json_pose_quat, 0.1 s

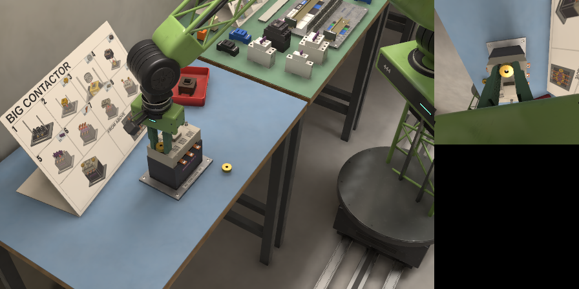R 982 160 127, 0 0 -100, 71 -70 0, 25. Base. Camera 1154 1017 1024, -24 -66 -71, -94 34 1
{"arm": {"position": [0.982, 0.160, 0.127], "rotation": [0.002, -0.922, -0.386, -0.001], "gripper": 0.025}, "base": [0.000, 0.000, 0.000]}

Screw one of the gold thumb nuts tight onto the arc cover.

{"arm": {"rotation": [0.001, -0.976, -0.218, -0.002], "gripper": 0.016}}
